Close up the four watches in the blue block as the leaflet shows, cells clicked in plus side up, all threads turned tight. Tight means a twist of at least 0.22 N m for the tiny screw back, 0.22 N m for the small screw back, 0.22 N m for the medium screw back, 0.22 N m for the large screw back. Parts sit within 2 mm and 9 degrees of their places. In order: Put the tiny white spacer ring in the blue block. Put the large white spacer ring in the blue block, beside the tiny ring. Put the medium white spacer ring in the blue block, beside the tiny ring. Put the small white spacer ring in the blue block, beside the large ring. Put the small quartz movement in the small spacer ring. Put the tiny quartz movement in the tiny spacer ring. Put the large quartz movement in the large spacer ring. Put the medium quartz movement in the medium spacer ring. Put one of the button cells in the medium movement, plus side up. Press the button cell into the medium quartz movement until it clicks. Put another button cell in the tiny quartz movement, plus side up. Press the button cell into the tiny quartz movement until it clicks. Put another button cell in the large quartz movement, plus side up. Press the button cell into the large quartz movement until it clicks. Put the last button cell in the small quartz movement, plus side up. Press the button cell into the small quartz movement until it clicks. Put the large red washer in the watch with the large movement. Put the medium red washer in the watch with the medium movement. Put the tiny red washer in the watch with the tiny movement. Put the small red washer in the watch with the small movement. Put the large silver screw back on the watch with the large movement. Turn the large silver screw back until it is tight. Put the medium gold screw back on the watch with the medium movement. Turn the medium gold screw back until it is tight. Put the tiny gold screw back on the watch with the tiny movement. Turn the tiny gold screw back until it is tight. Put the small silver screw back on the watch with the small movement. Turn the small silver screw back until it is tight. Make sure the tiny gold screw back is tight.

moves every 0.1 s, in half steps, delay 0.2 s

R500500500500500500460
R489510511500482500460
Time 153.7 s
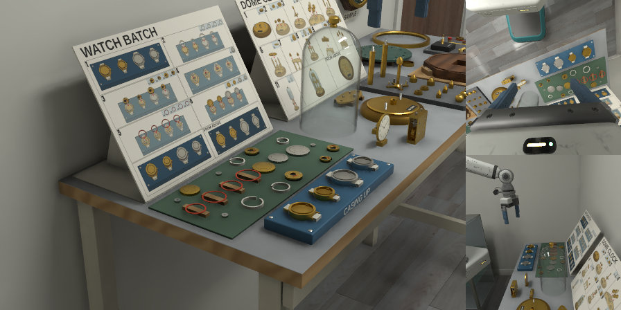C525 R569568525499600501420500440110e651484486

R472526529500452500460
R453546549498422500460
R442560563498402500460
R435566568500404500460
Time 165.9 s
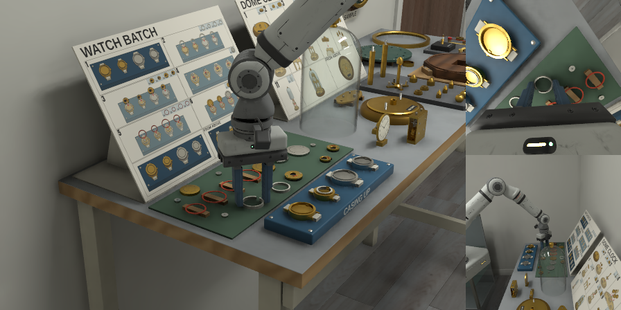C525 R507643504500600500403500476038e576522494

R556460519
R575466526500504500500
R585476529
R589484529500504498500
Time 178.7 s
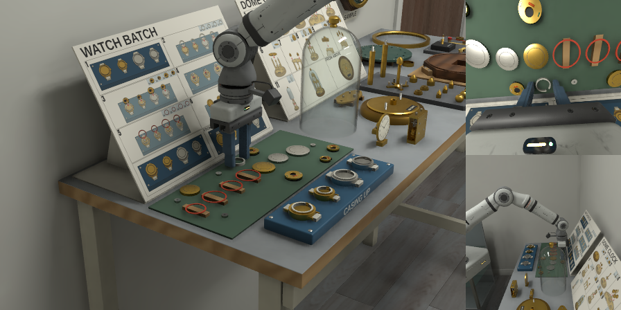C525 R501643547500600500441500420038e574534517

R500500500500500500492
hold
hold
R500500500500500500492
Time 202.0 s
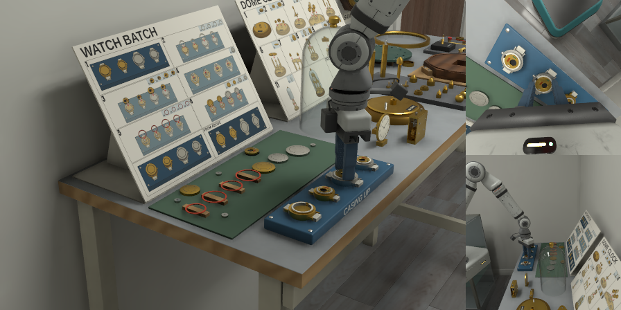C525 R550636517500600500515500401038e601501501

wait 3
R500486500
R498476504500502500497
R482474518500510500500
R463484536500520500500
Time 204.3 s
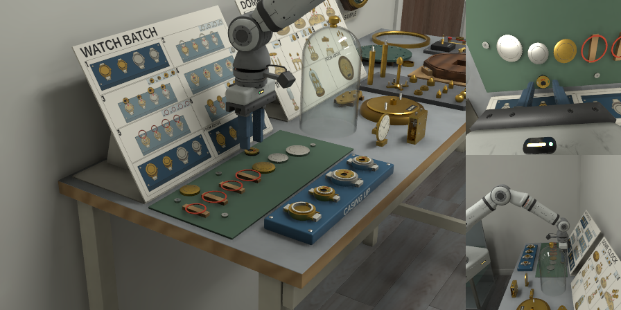C525 R509639559501600499441500419037e579531523

hold
R500502500
R500508500
R500516500
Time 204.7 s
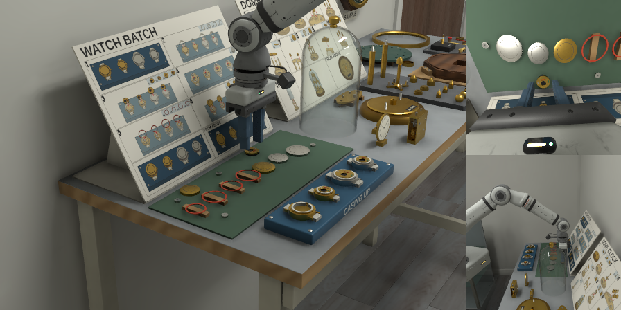C525 R509639559500600500441500420037e579531522

R500518500
R500514500
hold
hold
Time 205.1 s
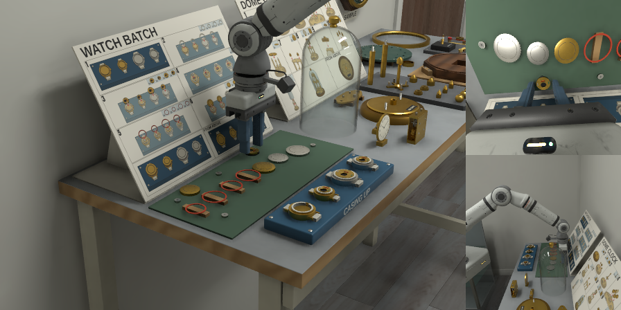C525 R509642559500600500441500419037e578532523

R500500498500500500492
hold
R500500500500500500492
R500498500500500500492
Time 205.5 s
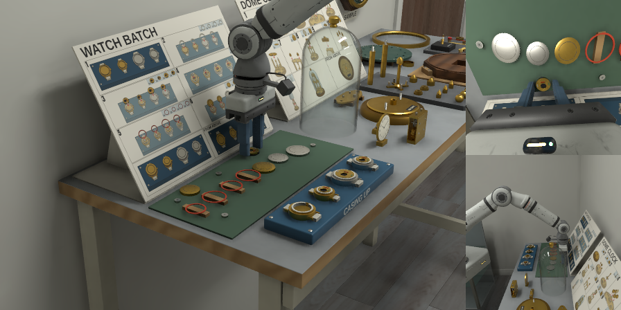C525 R509643559500600500441500419037e578533523

hold
R500500500500500500492
hold
R502500500
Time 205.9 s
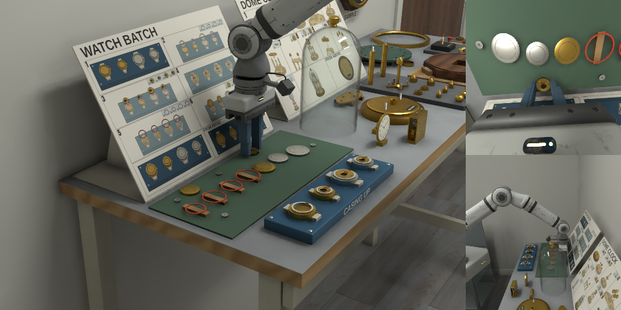C525 R509643559500600500441500419029e578533523

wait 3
R500486500
R501474496500498500500
R505462478500484500500
R512462453500468500500
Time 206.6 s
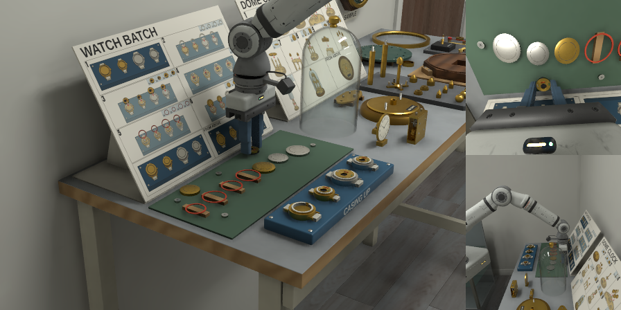C525 R509641559500600500441500419029e578532523

R519464428500454500500
R526470409498448500500
R527478399498444500500
R528484395498442500500
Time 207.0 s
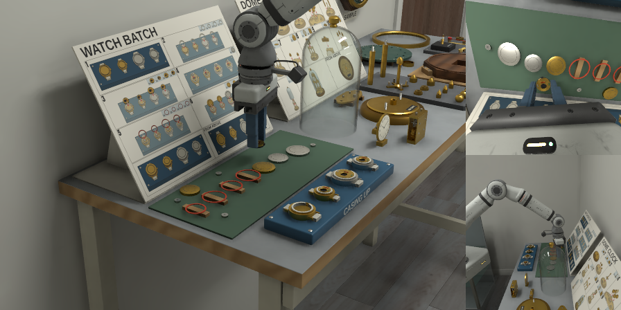C525 R512634548500600500463500407029e581524517

R528488395500442500500
R527490397500444500500
R529494397498444500500
R529496397498444500500
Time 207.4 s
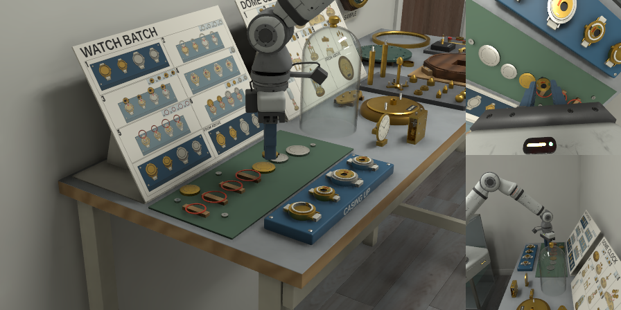C525 R516631529500600500498500400029e586515506

R528500395498444500500
R527500397500444500500
R524504404500444500500
R523506416498448500500
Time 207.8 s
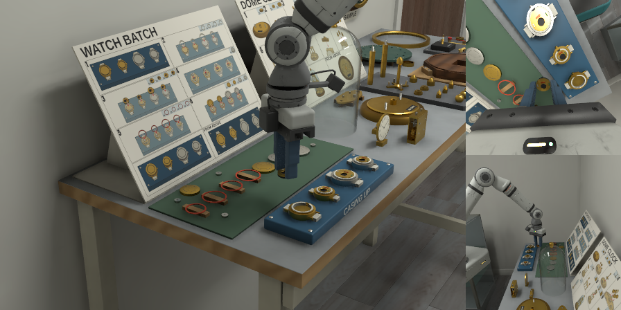C525 R522630504500600500543500409029e590509495

R516506436498454500500
R512506457498464500500
R507504479500480500500
R503502492
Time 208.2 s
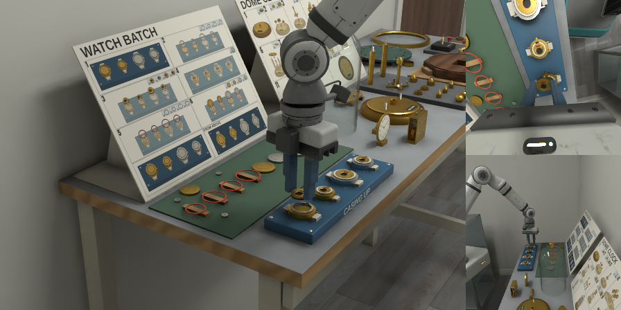C525 R526631488500600500572500430029e592506486

hold
hold
R500510500
R500518498
R500518498
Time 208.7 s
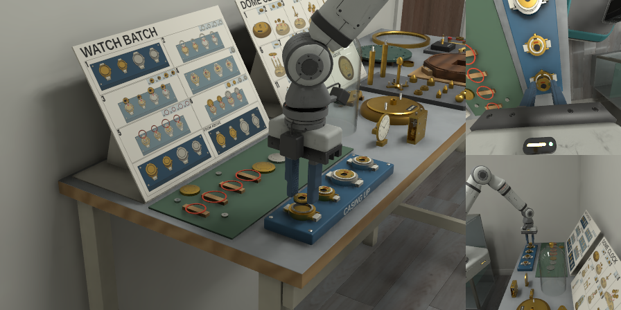C525 R527632487500600500575500434029e592506485

R500510500
R500506500
R500506500
hold
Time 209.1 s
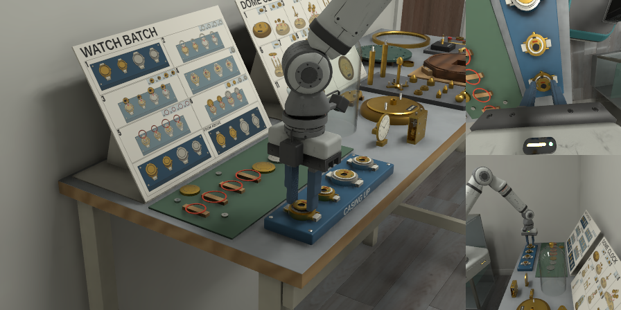C525 R527635486500600500575500434029e590508485

hold
hold
R500500500500500500510
R500500500500500500507
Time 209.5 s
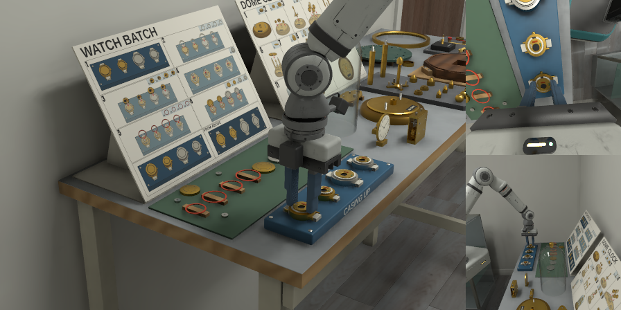C525 R527636486500600500575500434029e589508485

hold
hold
hold
hold
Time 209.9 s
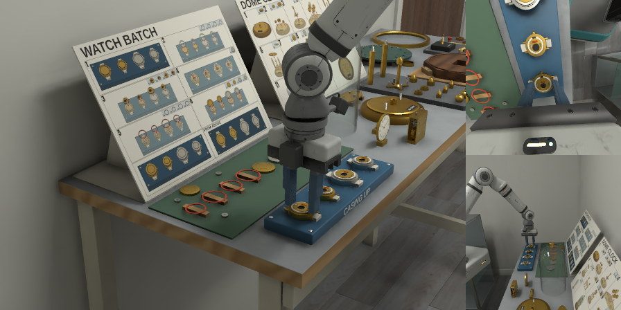C525 R527636486500600500575500434036e589508485

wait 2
R500486500
R496474501500504500492
R472474511500522500500
R443482521500544500500
R413492531500562498500
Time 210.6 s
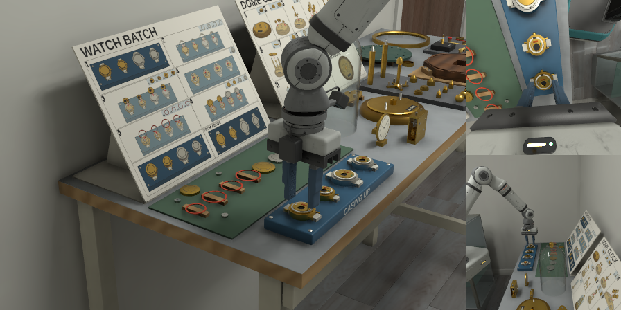C525 R526633486500600500575500434036e591507485

R398498537500574500492
R392502541500578500500
R390506542500578500500
R390512542502578500500
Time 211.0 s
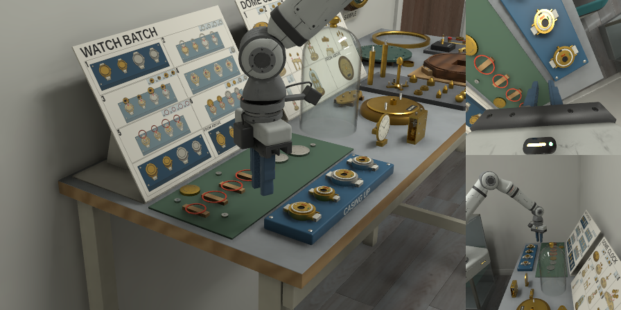C525 R511631493500600500542500409020e583514488

R392518541502580500500
R401524536502576502500
R415528532502572502500
R439530522500562502500
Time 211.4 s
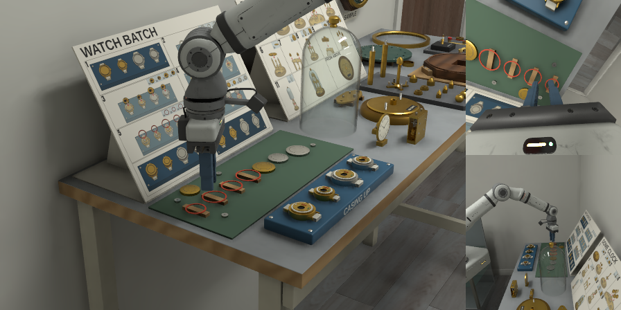C525 R486634503501600500480500402020e570531492

R462528513500550502500
R481516506500530502500
hold
R500500500
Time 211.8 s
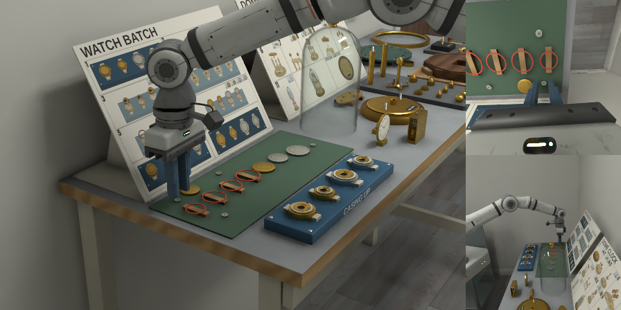C525 R474640507500600500442500419020e561549495

hold
R500502500
R500508500
R500516500
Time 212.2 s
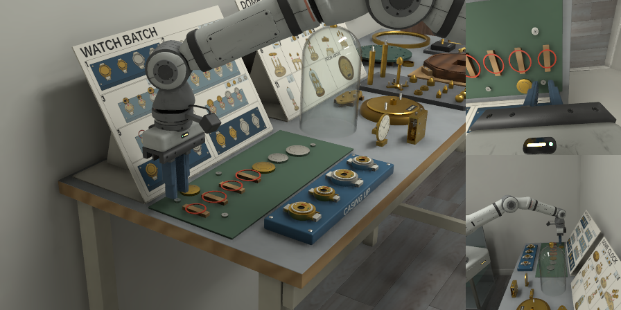C525 R474640507500600499440499420020e561550496

R500518500
R500512500
R502506500
hold
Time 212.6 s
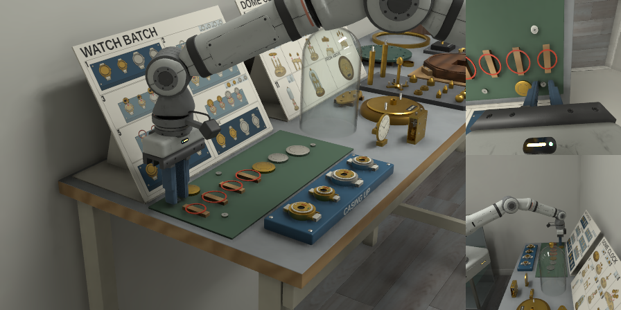C525 R474643507500600499441499420020e560551496

hold
R500498500502500500492
hold
R500500500500500500500
hold
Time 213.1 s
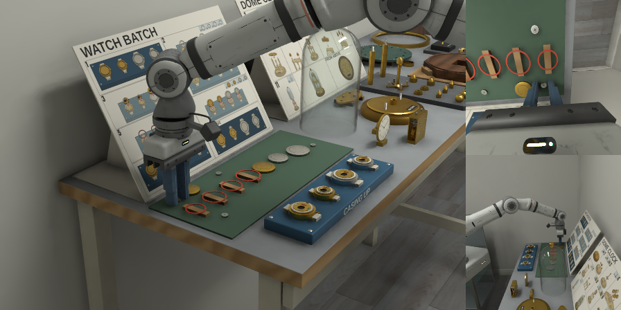C525 R474643508500600500441500420020e560552496

R500500500500500500495
hold
hold
hold
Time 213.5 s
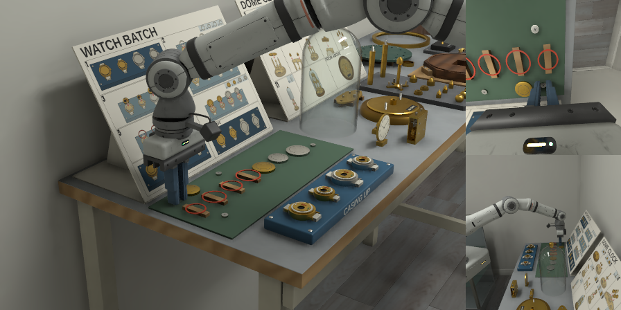C525 R474644508500600500441500420011e560552496

R500486500500500500496
R504472499
R521460491
R545456482
R574458471
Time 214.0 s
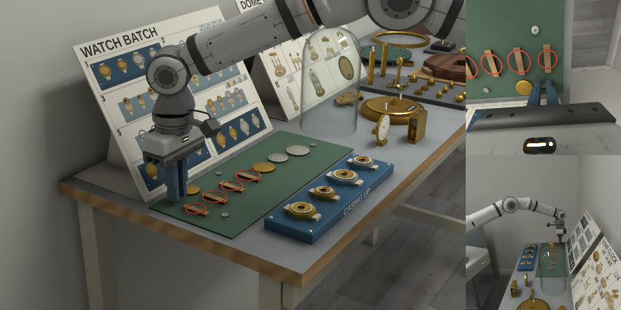C525 R474641507500600500441500420010e561550495

R597464464
R608474459
R610484458
R611492456
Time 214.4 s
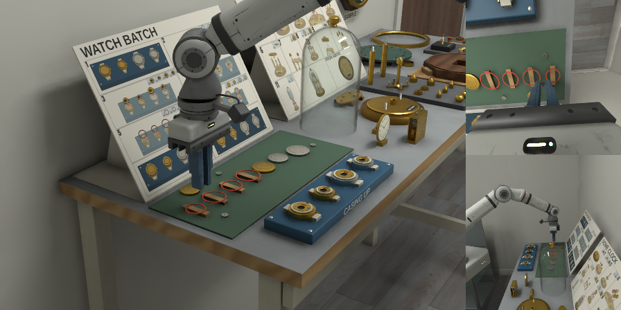C525 R485634503499600500441500419010e570531492

R610496458
R604500461
R591504465
R568508474
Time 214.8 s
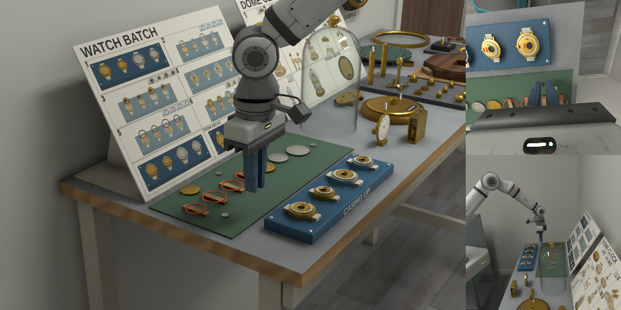C525 R510631493499600500441500419010e584514488

R547508482
R523506491
hold
hold
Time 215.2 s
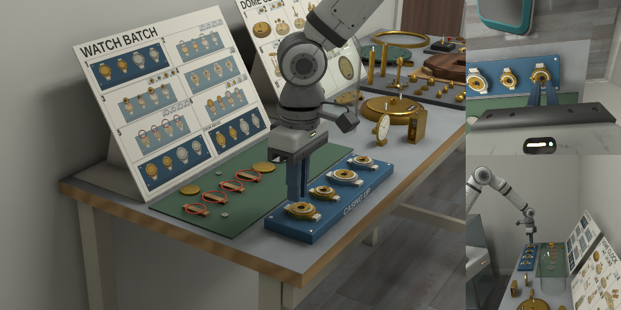C525 R525632486499600500441500419010e591507485

hold
R500508500
R500514500
R500516500
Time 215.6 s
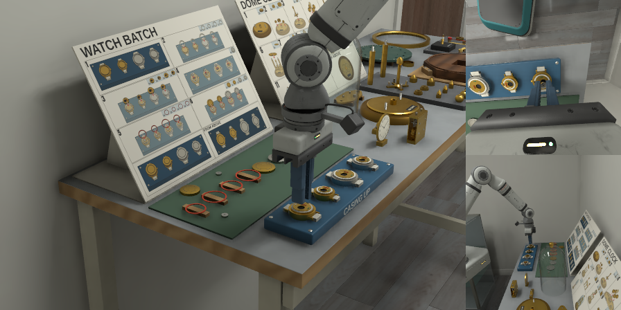C525 R526632486500600500441500419010e591507485

R500510500
R500508500
R500506500
hold
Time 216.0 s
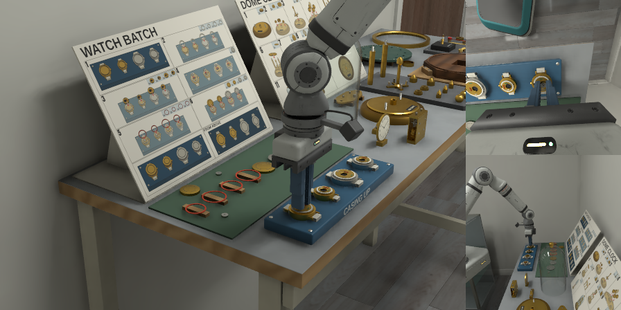C525 R526635486500600500441500419010e590508485

hold
R502502500500500500510
R502502500500500500508
hold
R500502500
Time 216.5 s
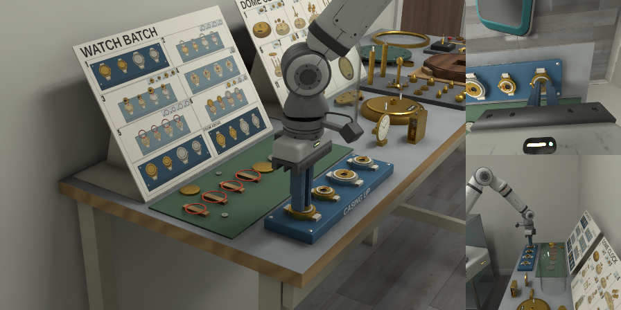C525 R526636486500600500441500419010e589508485

hold
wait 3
R500496500
R500492500500500500492
R500492500
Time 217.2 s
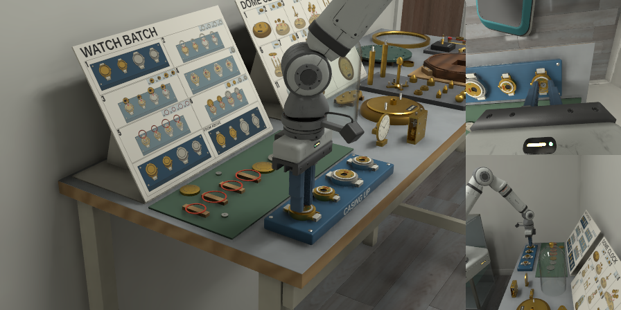C525 R526636486500600500441500419018e589508485

hold
R500498500500500500494
hold
R500500500500500500497
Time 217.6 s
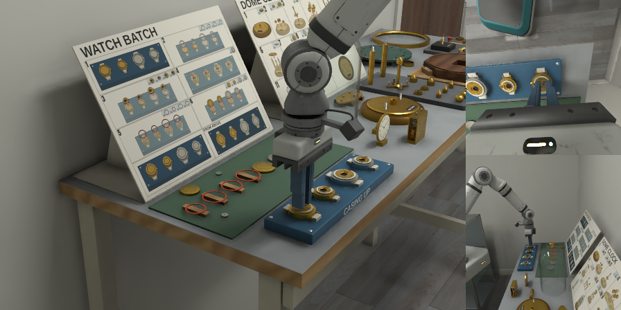C525 R526634486500600500441500419006e590508485

hold
hold
hold
R500504500
R500508500
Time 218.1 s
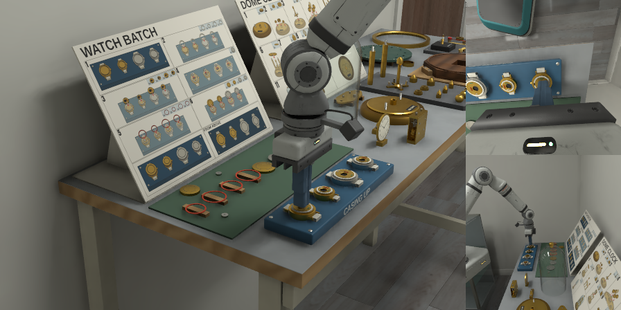C525 R526634486500600500441500419000e590508485

R500508500
R500508500
hold
hold
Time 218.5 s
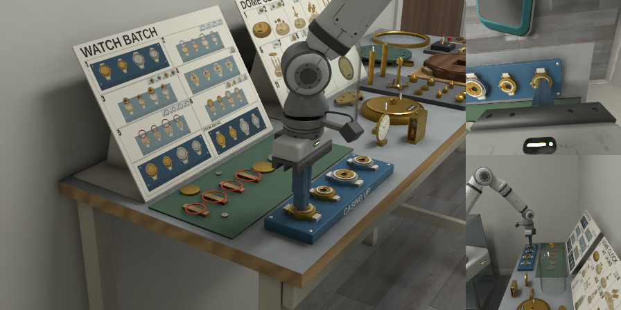C525 R526635486500600500441500419000e590508485

hold
R500494500
R498482502500500500519
R479476505
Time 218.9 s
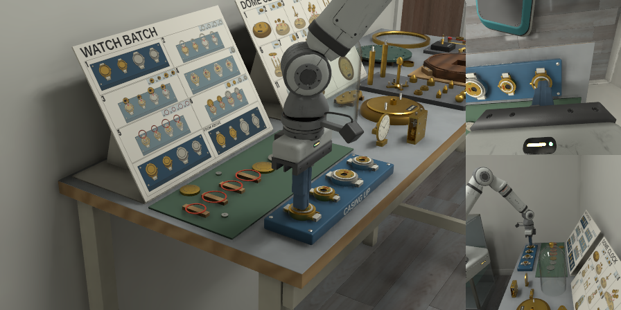C525 R526635486500600500441500419000e589508485

R457480509
R432492513
R419500518
R415508519
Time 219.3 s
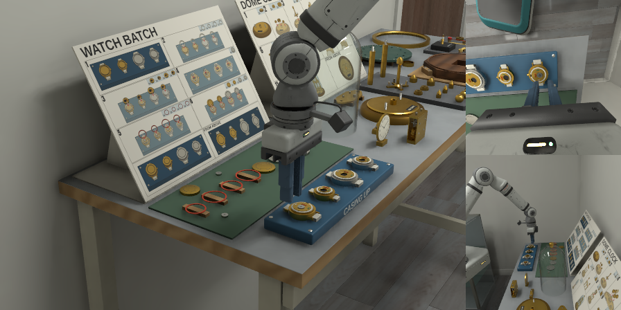C525 R520631487500600500441500419019e589508485

R415516517500500500500
R424526514
R436530512
R459530509
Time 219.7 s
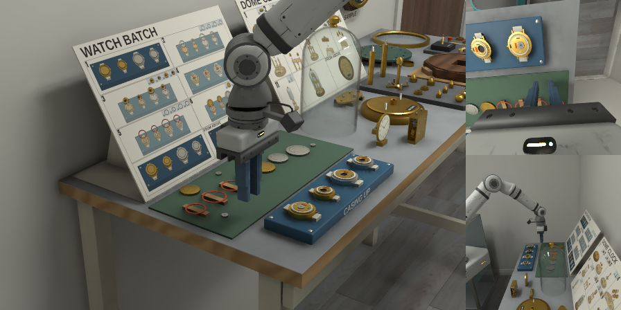C525 R503634492500600500441500420019e579518487

R477526505
R490516503
hold
hold
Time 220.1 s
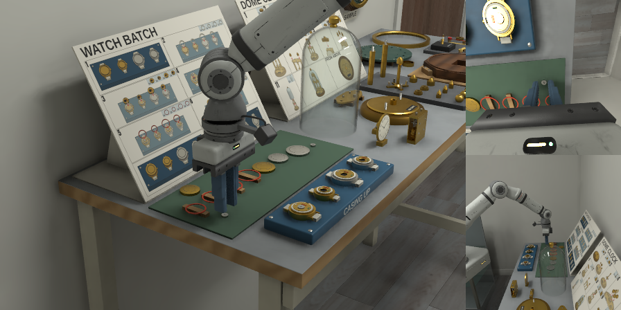C525 R495640493501600500441500420019e572528488

hold
hold
R500508500
R500516500
R500518500
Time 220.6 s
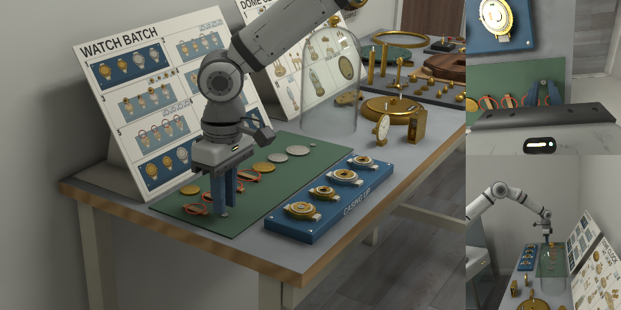C525 R495640493500600500441500420019e571528488

R500512500
R500506500
hold
hold
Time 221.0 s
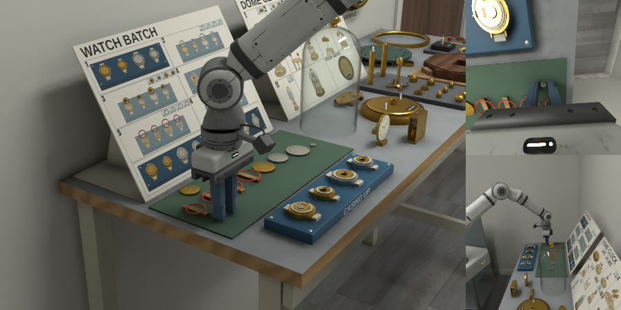C525 R495643493500600500441500420019e570530488

R500500500500500500492
hold
hold
R502498500500500500495
hold
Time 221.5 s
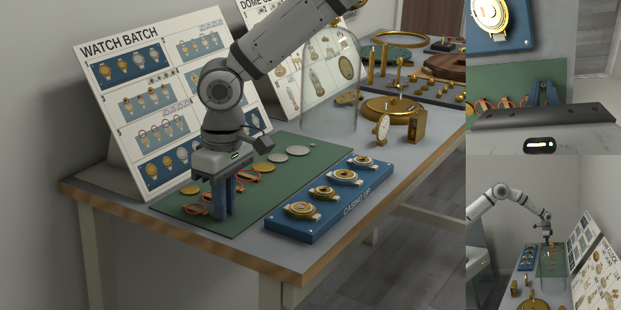C525 R495643494500600500441500420011e570530488

R500500500500500500496
hold
hold
hold
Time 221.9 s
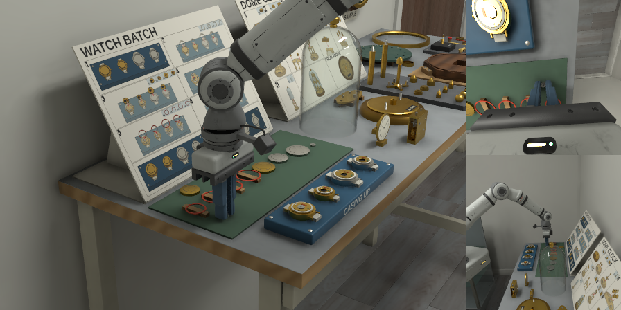C525 R495643494500600500441500420010e570530488

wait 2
R500486498
R504472501
R522458505
R545454510
R575454516
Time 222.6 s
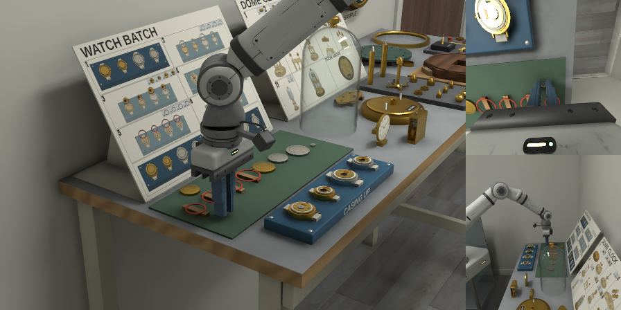C525 R495641493500600500441500420010e571529488

R598464519
R614476523
R616486523
R608496522
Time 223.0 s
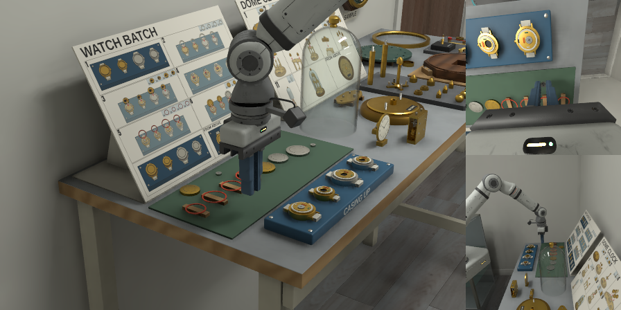C525 R509632496500600500441500419010e582516489

R594502520
R571508515
R547508510
R524506505
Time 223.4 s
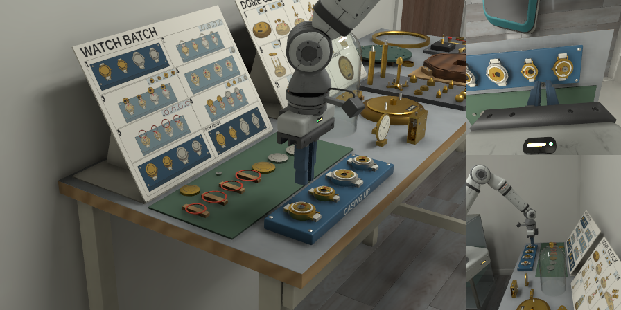C525 R531631500500600500441500420010e595504491

hold
hold
hold
hold
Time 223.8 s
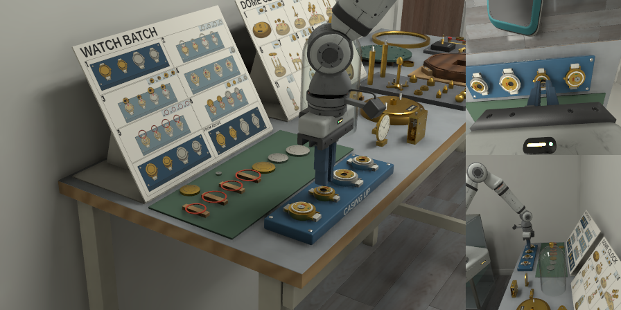C525 R538632501500600500441500420010e597502492

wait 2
R500508500
R502516500
R502516500
R500510500
R500506500
